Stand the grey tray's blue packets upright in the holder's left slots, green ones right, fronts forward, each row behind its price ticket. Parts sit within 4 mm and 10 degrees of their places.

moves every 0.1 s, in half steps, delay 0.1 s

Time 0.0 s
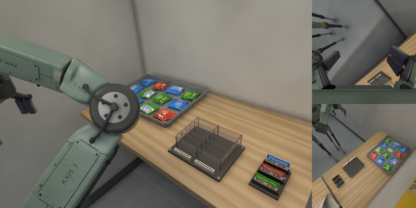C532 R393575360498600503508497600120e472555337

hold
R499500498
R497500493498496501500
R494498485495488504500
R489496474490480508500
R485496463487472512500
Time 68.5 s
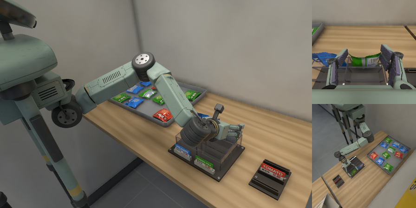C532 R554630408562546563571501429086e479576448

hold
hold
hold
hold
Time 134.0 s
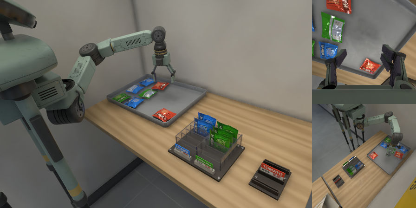C532 R495620509500600500598500481092e405573505

R478502563501424502500
R479502560502426499500e487500501
R477502561502426499500e489510505
R477502561500426500500
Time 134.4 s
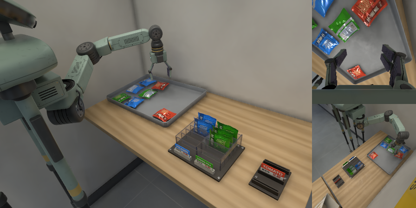C532 R490621523500600500593500536092e402573506

R479502560500426500500
R480502562501426502500
R479500560501426502500
R480502562502426499500
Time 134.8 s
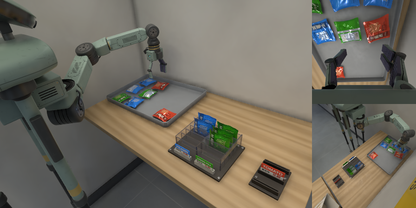C532 R486621534500600499567501574092e402573506

R480502562502426499500
R478502563502424499500
R479500560500426500500
R479502560501426502500
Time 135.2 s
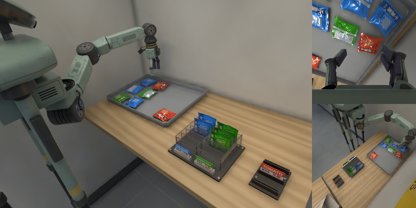C532 R482621547500600499519501598092e403572505

R481502560501428502500
R485502547502444499500
R489500531502464499500
R492500523502472499500
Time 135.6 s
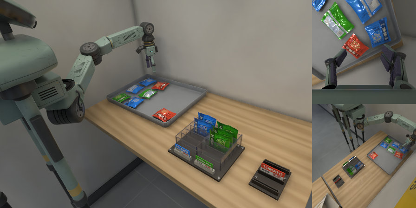C532 R478622559500600499470501595092e407573505

R495502519501474502500e516494496
R495506519501474502500e522466485
R489506532500472500500e534456478
R481510553502468499500e544482486
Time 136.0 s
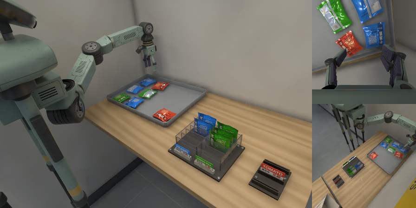C532 R477623564500600500449500586092e412568502

R479530560502472499500e539520499
R484562550e525542509
R489578531500496500500
R496576512
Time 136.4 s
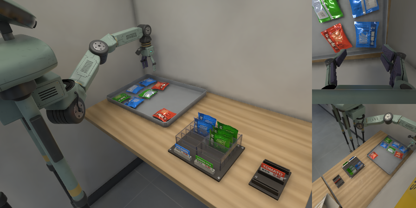C532 R473629574500600500437500577092e418572503

R499552503
R500526500
R500504500
hold
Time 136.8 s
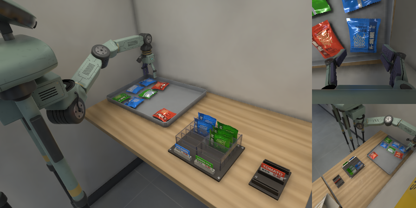C532 R473640576500600500437500577092e417577505

hold
R499516498500502500500
R500530496
R501532497500502500500
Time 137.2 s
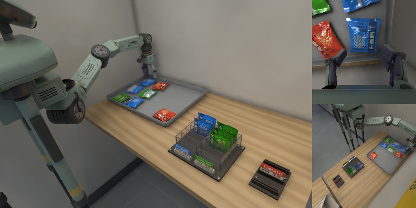C532 R473642575500600500437500578092e416578505

R502526499
R500522500
R500522500
R500516500
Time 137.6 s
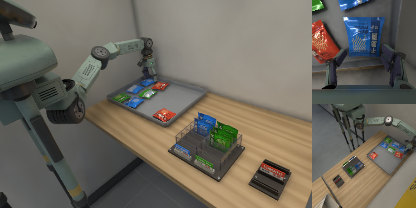C532 R473648575500600500438500578092e416580506

R500512500
hold
hold
R500500500500500500465
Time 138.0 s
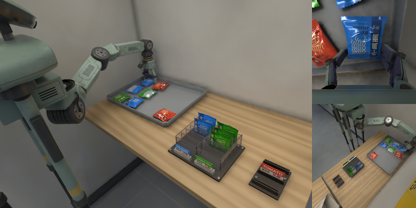C532 R473650575500600500438500578092e415580506

hold
hold
hold
hold
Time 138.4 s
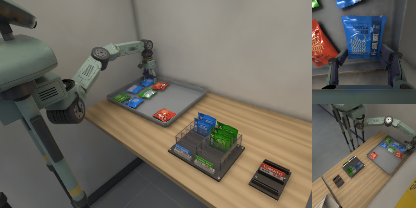C532 R473650575500600500438500578076e415580506

hold
R501502497500500500500
hold
hold
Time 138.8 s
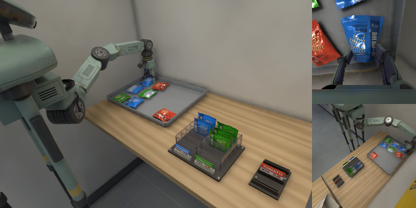C532 R473650575500600500438500578057e415580506

hold
hold
hold
hold
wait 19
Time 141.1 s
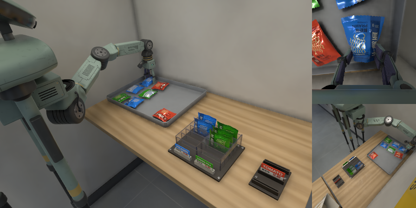C532 R473650575500600500438500578057e415580506

hold
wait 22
R500496500
R500486500
R500468500
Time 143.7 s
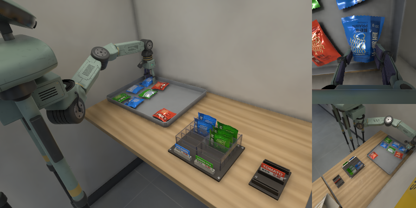C532 R473649575500600500438500578057e415580506

R500452500
R500442500
R500446500
R500466500
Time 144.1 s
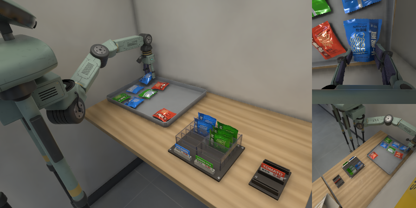C532 R473639575500600500438500578057e416576505

R500488500
hold
hold
hold
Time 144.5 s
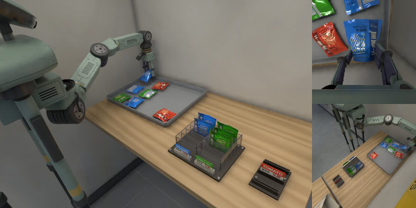C532 R473636575500600500438500578057e417575504

hold
hold
hold
hold
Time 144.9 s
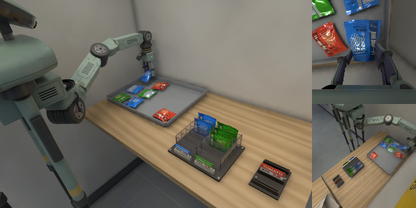C532 R473636575500600500438500578057e417575504

hold
hold
hold
hold
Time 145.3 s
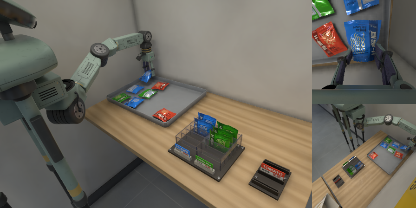C532 R473636575500600500438500578057e417575504

hold
hold
hold
hold
